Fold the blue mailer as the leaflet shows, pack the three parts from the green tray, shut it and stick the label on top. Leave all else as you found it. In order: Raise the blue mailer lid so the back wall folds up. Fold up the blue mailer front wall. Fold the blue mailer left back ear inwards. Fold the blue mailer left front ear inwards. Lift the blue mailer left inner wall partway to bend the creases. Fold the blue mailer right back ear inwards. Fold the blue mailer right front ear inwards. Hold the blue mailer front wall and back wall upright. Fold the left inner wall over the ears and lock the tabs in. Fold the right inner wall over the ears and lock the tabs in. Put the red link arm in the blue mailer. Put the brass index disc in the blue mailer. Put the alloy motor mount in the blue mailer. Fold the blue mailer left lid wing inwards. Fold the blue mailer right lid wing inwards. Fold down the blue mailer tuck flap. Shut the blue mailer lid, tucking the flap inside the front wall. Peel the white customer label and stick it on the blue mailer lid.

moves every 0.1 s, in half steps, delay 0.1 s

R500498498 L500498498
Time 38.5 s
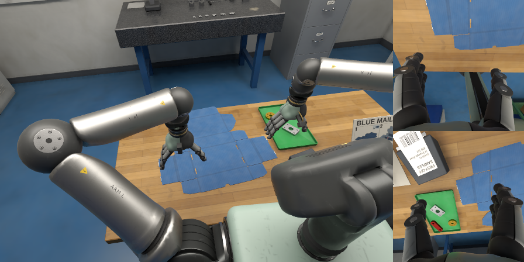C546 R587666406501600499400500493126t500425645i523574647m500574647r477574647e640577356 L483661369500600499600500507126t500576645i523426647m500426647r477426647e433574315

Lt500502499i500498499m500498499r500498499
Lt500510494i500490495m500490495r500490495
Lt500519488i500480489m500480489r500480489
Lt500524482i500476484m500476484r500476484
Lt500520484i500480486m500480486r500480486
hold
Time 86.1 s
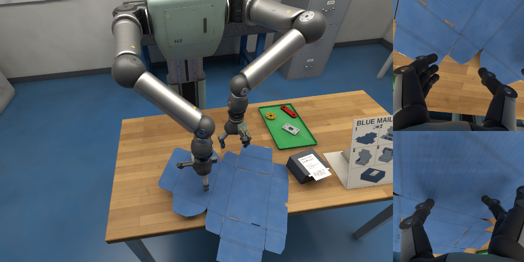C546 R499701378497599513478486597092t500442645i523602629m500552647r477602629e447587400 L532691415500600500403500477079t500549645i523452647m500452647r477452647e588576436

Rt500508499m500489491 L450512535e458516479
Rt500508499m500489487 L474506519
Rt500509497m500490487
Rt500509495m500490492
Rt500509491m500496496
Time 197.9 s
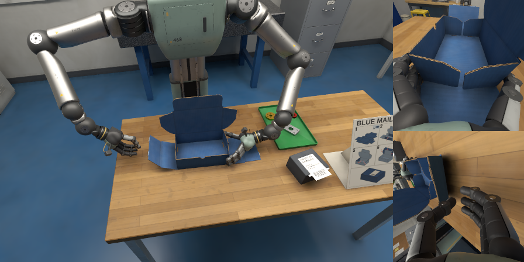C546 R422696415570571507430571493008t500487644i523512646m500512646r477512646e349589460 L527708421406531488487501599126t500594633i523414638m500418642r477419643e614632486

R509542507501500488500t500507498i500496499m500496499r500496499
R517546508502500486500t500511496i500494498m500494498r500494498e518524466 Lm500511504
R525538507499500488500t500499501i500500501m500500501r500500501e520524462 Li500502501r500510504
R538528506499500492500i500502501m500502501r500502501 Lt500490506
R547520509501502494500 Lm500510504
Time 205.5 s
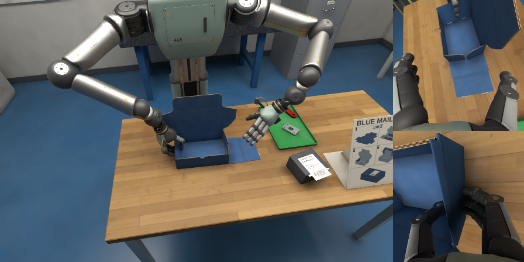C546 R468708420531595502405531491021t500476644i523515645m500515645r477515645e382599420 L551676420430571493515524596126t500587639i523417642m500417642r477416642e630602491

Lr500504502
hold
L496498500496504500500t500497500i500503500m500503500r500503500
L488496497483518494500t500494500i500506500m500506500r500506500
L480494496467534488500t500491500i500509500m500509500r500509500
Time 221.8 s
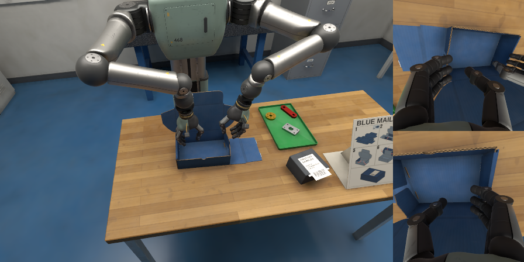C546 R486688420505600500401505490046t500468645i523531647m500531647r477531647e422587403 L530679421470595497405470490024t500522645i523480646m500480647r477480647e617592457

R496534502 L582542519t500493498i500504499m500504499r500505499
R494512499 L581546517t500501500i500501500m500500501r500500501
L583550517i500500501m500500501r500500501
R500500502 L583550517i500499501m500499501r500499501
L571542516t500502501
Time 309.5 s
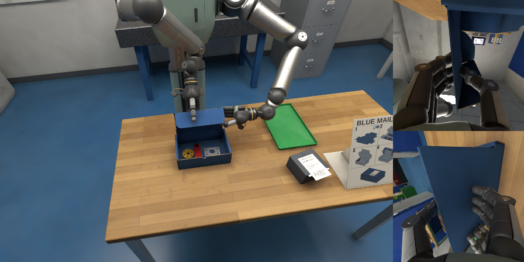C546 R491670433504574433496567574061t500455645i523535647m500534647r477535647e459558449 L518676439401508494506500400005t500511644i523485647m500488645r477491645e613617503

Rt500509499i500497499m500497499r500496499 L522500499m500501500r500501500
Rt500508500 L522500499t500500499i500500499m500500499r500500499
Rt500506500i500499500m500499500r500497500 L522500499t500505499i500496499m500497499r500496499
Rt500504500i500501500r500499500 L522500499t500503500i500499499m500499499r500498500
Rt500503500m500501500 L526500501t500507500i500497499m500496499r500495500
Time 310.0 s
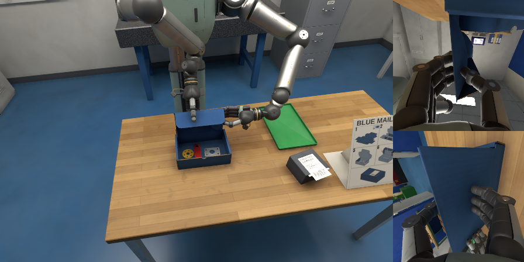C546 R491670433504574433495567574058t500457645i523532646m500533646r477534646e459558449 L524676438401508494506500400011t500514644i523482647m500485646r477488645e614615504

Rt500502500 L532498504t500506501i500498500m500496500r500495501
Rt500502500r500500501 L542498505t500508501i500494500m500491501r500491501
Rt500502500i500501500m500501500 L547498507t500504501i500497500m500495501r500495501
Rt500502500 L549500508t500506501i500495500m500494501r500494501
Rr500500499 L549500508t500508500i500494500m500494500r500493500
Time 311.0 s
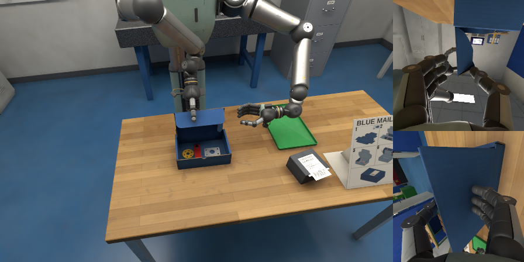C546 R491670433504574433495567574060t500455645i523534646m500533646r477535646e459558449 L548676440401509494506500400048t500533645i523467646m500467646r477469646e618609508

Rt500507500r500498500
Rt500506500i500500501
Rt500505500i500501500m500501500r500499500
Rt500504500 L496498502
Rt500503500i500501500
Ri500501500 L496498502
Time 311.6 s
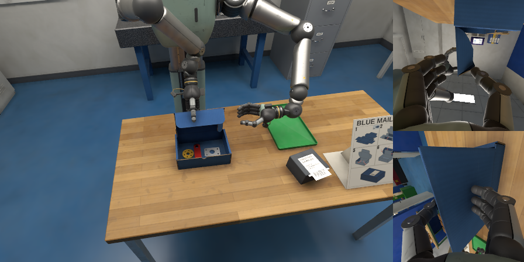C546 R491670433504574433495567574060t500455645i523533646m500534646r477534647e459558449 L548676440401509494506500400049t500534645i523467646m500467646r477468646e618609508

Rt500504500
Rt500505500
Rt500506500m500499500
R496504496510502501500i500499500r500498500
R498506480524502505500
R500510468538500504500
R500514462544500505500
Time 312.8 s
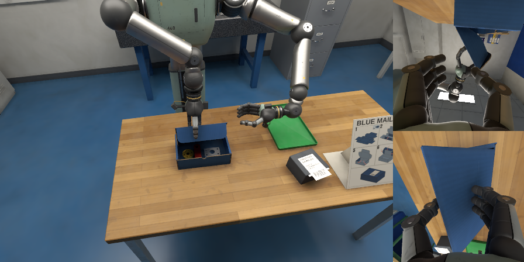C546 R492676420498598480493519598060t500456645i523533646m500533646r477535647e435559441 L547676440401509494506500400049t500534645i523467646m500467646r477468646e618609508

R501534472546500505500
R501534474544500505500m500499500
R500534480542500505500
R498536486540500505500r500496499
R497532492534500504500
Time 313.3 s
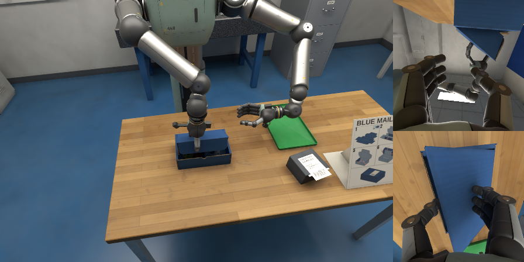C546 R493685412493597521493478597060t500456645i523534646m500534646r477536647e446573441 L547676440401509494506500400049t500534645i523467646m500467646r477468646e618609508

R502520496524500503500r500497499e588582542
R504506502t500504500e553554530
Rr500497500
hold
hold
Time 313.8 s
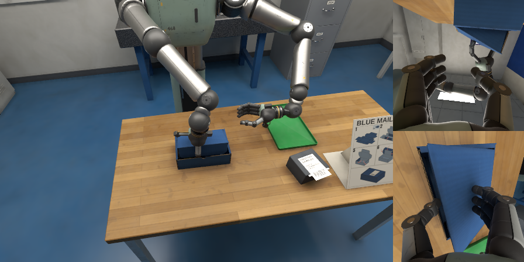C546 R493688411491593535494465593060t500456645i523534646m500534646r477535646e462588448 L547676440401509494506500400049t500534645i523467646m500467646r477468646e618609508

R498508500491498493500t500503500r500498500
R497514492481494488500t500501500m500499500r500499500
R497510490475496489500t500499500m500501500r500500499
R497506494471498493500i500499500r500500499
R498502496466500494500t500499500i500501500r500501500
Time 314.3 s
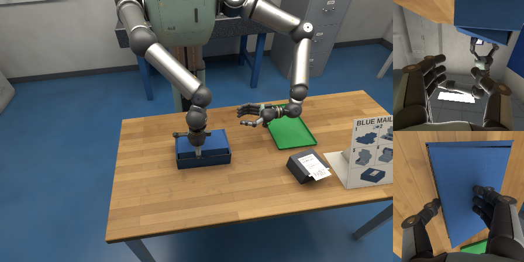C546 R494691409496597524489476596062t500456645i523535646m500536646r477536646e451584443 L547676440401509494506500400049t500534645i523467646m500467646r477468646e618609508

R500502500466500494500t500498500m500501500r500502501
R500502502466500494500t500495500i500503500m500503500r500504501
R500504502470500495500t500496500i500504500m500504500r500504500
R498510502482500496500t500498500
R498514502t500501500m500502500r500502500
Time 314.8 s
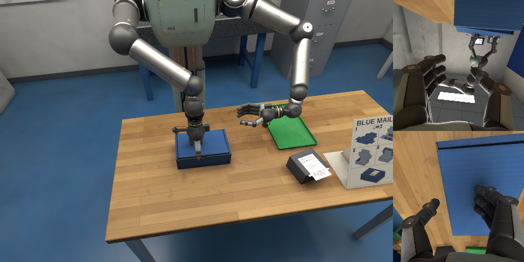C546 R494692408501600492488508599069t500452645i523539646m500539646r477540646e436579439 L547676440401509494506500400049t500534645i523467646m500467646r477468646e618609508

R498512502t500502500i500502500
hold
hold
R498490504 L472500495504502496500t500498500i500501500m500501500r500502500
R498476504 L447504486511504493500t500495500i500505500m500504500r500505500
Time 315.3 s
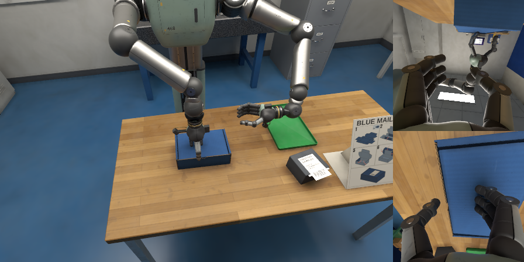C546 R494693407501600491488509599069t500453645i523540646m500540646r477541646e436581439 L547676440401509494506501400049t500534645i523467646m500467646r477468646e618609508

R496460502i500502500m500502500r500503500 L424508479517506488500
R496450504500502498500t500502500i500498500m500498500r500498500 L408508477520508484500t500495500i500505500m500504500r500505500
R499444506505512493500t500505500i500494500m500494500r500494500 L403506483520510480500t500495500i500505500m500504500r500505500
R501446510512522483500t500509500i500491500m500491500r500490500 L409502490519510478500t500495500i500505500m500504500r500505500
R501464510519534474500t500511500i500489500m500489500r500489500 L414498492517510476500t500495500i500505500m500504500r500505500
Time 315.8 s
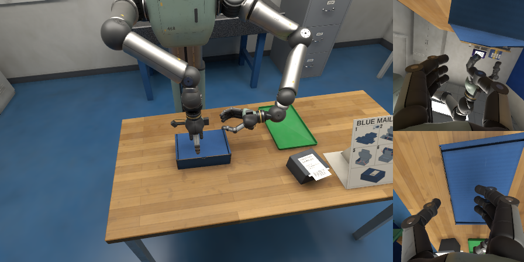C546 R494681408505600493494507600064t500456645i523538646m500537646r477538646e431574438 L524679435403523504500517401038t500528645i523474646m500472646r477474646e613612497

R499486508524544467500t500512500i500489500m500490500r500489500 L418496497515508474500t500495500i500505500m500504500r500505500
R496498504526546465500t500512500i500496500m500495500r500495500e422540499 L422496499513508471500t500495500i500505500m500504500r500505500e470486442
R492500499526546467500t500505500i500496500m500496500r500495500 L429496502511508471500t500495500i500505500m500504500r500505500
R487500494524546468500t500505500 L437494505508508469500t500495500i500505500m500504500r500505500
R481500492524546468500t500503499r500498500 L447496508506508466500t500495500i500505500m500504500r500505500
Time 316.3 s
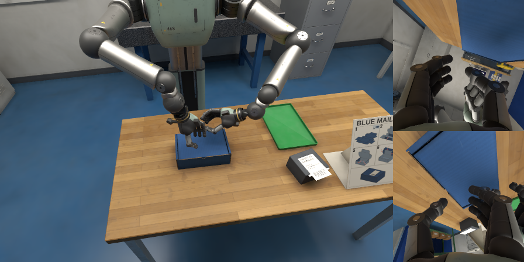C546 R494678409535594507534481592040t500469645i523528646m500527646r477527647e411581438 L504679435412545516498530405026t500521645i523481646m500478646r477482646e605609483

R473500489524546468500t500511497i500495499m500495499r500495499 L453494507502506466500t500495500i500505500m500504500r500505500
R466500484524546470500t500503500i500499500m500499500r500499500 L461494506498506466500t500495500i500505500m500504500r500505500
R456500479521544472500t500505499i500498500m500497500r500497500 L469494505496506463500t500495500i500505500m500504500r500505500
R450500478521544472500t500498502i500501501m500502501r500501501 L476494501494504463500t500495500i500504500m500504500
R442500477521542474500t500498501e429536544 L484496498490502463500i500503500m500504500
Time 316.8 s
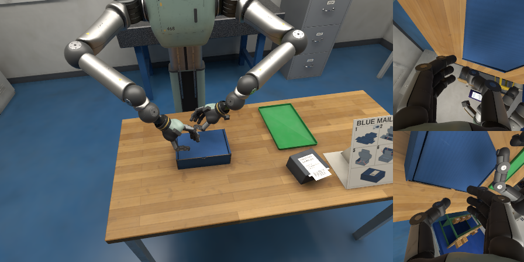C546 R486678404561579504559451564031t500475644i523524646m500524646r477524646e389594446 L493679436433571520503530405014t500515645i523488647m500483646r477488647e596603471

R434500476519542474500r500502500e432532545 L492496497486502462500m500504500
R428500476517542476500e432530553 L499494494482502462500m500504500
R420500479517540476500e436526553 L504494486480502463500m500499500
R414500480515538478500 L510496483478500465500t500496499i500502500m500500499r500502500
R408500481514538480500 L515498478476500465500t500499500i500501500m500501500r500500501
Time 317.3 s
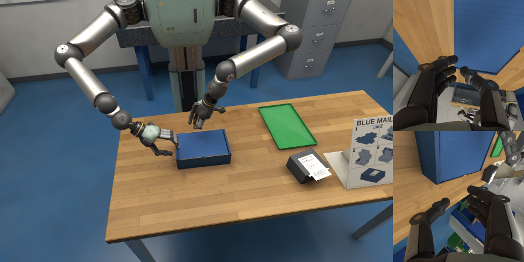C546 R469678398576564490564430531034t500473645i523525647m500526647r477525647e369603460 L493678433459591510508514401007t500512645i523490646m500488646r477490646e586594460

R399500482512536479500 L519496472472500465500m500500501r500501500
R395500486510534479500 L522496468468500466500t500501500i500499500m500503501r500499500
R390500491510532481500 L522488464465502470500
R386500495508532483500 L522476462465502472500e452450478
R383498501506530485500 L520470468470502476500e454434481
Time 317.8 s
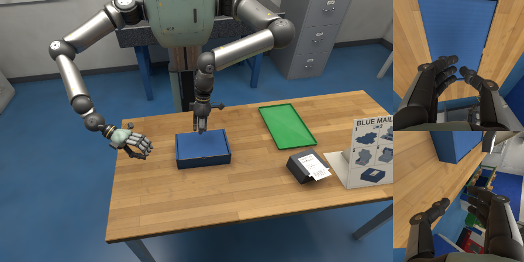C546 R437678392580551468553415499035t500473645i523525647m500526647r477526647e353606478 L499677423491598480507480402004t500511645i523490647m500489647r477490647e574586453

R381500504506528485500 L515470476476502483500e465446488
R378500508504526486500 L510482487487500490500e479472494
R378500512503524488500 L506494497e490492497
R381500519501522488500 Le498498500
R381500523501522490500
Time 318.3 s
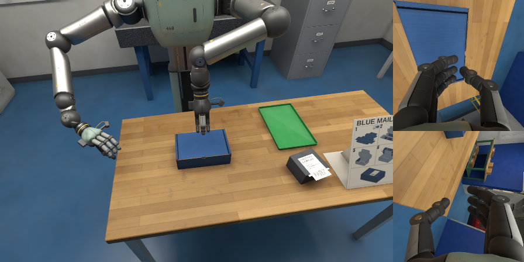C546 R407679394577543452541410484035t500473645i523525647m500526647r477526647e344602494 L501672418502594466504466406003t500511645i523490647m500490647r477490647e567575450

R384500525501518492500
R384500529499516492500
R390500532499514494500
R395500534498512496500
R401500537498510498500
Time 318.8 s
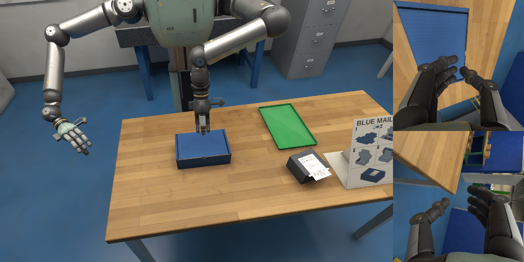C546 R371679401570537439529407477035t500473645i523525647m500526647r477526647e339599505 L501672418502594466504466406003t500511645i523490647m500490647r477490647e567575450

R409498538500506498500
R430484530500504498500
R451476525
R476480515
hold
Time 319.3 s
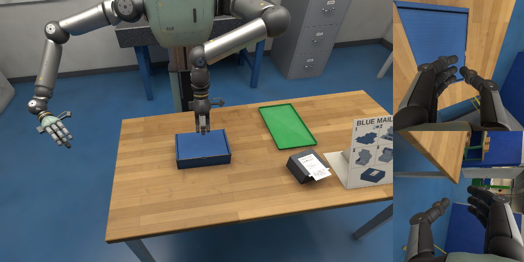C546 R351676409568536436527407476035t500473645i523525647m500526647r477526647e338597509 L501672418502594466504466406003t500511645i523490647m500490647r477490647e567575450

hold
hold
hold
hold
L504498504
R504496502 L506498505
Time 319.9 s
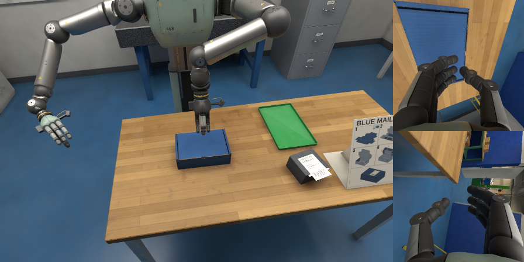C546 R351676409568536436527407476035t500473645i523525647m500526647r477526647e338597509 L501672418502594466504466406003t500511645i523490647m500490647r477490647e567575450

hold
hold
R504498504 L502500502
hold
B500500502
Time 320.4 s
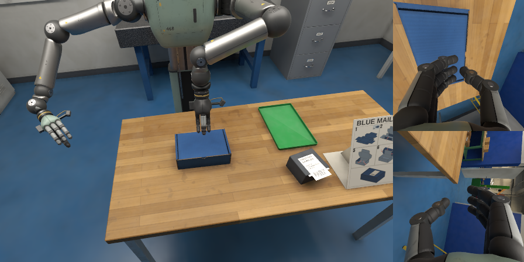C546 R351676409568536436527407476035t500473645i523525647m500526647r477526647e338597510 L502672418502594466504466406003t500511645i523490647m500490647r477490647e567575450

B501502507
B504505516
R504496500 B506507525
B507509533
B509512541
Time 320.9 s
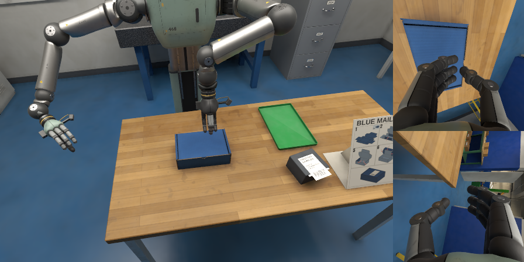C546 R361676401571536440528407478035t500473645i523525647m500526647r477526647e341597502 L512672418504594466509466406003t500511645i523490647m500490647r477490647e574575453

B511515548
B512516555
B513518562
B514519567
B515521571
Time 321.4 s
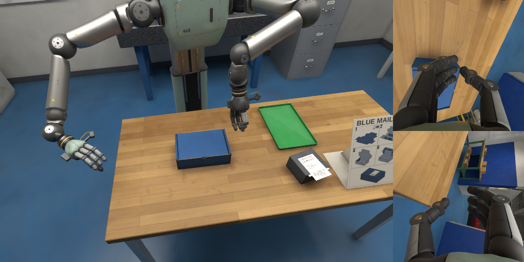C546 R404676374582536456532407484035t500473645i523525647m500526647r477526647e362597471 L547673422511594468528466410003t500511645i523490647m500490647r477490647e599575468

L502498504498500500500 B516523576
B516523577
L502498504 B516524581
B516524580
R500496504498502500500 B517524580
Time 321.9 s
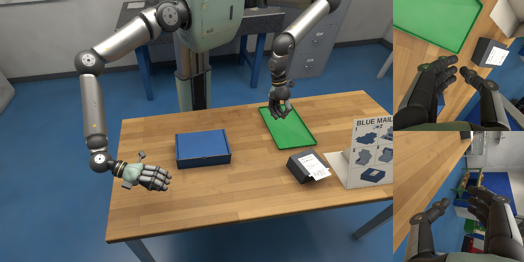C546 R472676352592536482535407494035t500473645i523525647m500526647r477526647e402597433 L595673440520594472553466423003t500511645i523490647m500490647r477490647e630575499

B517523580
R502498504 B516522577
R500498504500500500500 B515522574
B515521571
B514519566
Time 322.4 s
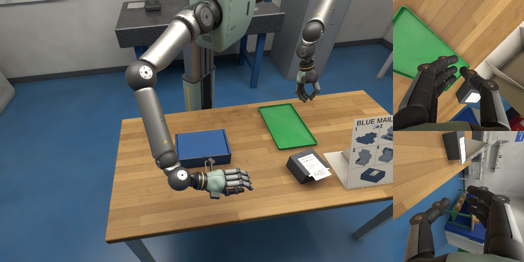C546 R542676351593536509535407505035t500473645i523525647m500526647r477526647e452597408 L634673471527594479574466442003t500511645i523490647m500490647r477490647e651575539

B512517559
B511516553
B510513546
B508510538
B507509531
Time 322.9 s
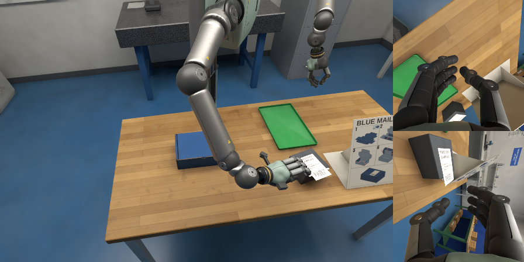C546 R591676364589536528534407512035t500473645i523525647m500526647r477526647e493597400 L656673500531594485584465458003t500511645i523490647m500490647r477490647e658575571

B505506522
R498496502 B503504513
hold
hold
hold
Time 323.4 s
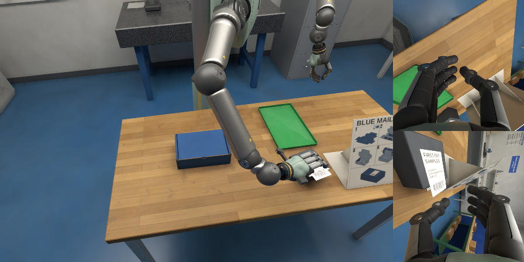C546 R604675369587536533533407514035t500473645i523525647m500526647r477526647e508597400 L661673509532594487586465463003t500511645i523490647m500490647r477490647e659575582

hold
hold
hold
hold
hold
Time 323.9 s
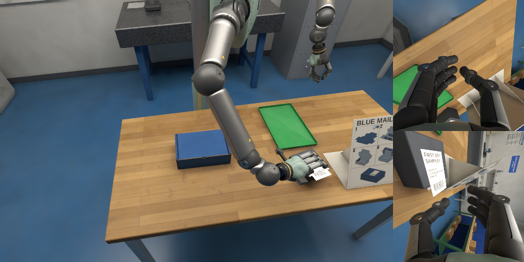C546 R604675369587536533533407514035t500473645i523525647m500526647r477526647e507597400 L661673509532594487586465463003t500511645i523490647m500490647r477490647e659575582

R498500502
R498510502500500498500
R498524502503500494500
R498540498503502492500
R496552498505502491500
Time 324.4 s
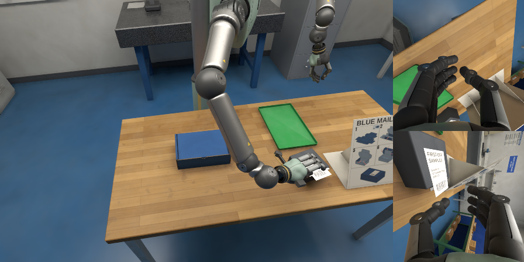C546 R604679368588533534530406513035t500473645i523525647m500526647r477526647e509601400 L661672509532594487586465463003t500511645i523490647m500490647r477490647e659575582

R496554498505502489500
R496556498503502488500
R502554500503502490500
R509550505505502493500
R529528513503502494500
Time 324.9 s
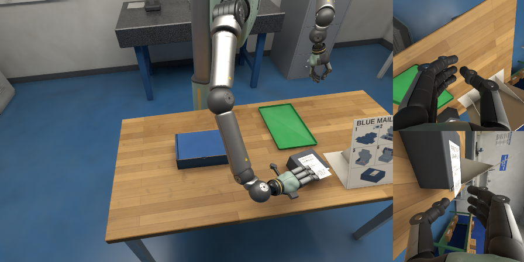C546 R604695367591523533521403508035t500473645i523525647m500526647r477526647e518625408 L661672509532594487586465463003t500511645i523490647m500490647r477490647e659575582

R544512521
R540500517
R531496514
R515496508
hold
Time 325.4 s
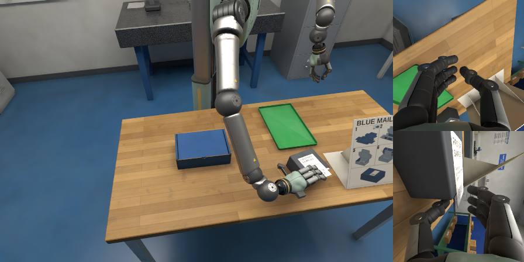C546 R613698370592521533519402507035t500473645i523525647m500526647r477526647e525630411 L661673509532594487586465463003t500511645i523490647m500490647r477490647e659575582

hold
Rt500502500i500498500m500498500r500498500
Rt500505500i500495500m500494500r500495500
Ri500495500
Rt500505500i500495500m500494500r500495500
Rt500505500i500495500m500494500r500495500
Rt500505500i500495500m500494500r500495500
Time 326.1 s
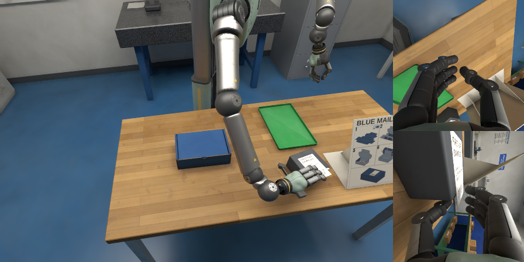C546 R613698370592521533519402507025t500478645i523521647m500520647r477521647e526630410 L661672509532594487586465463003t500511645i523490647m500490647r477490647e659575582

Rt500505500i500495500m500494500r500495500
Rt500505500i500495500m500494500r500495500
Rt500505500i500494500m500494500r500495500
Rt500505500i500494500m500494500r500495500
Rt500505500i500494500m500494500r500495500
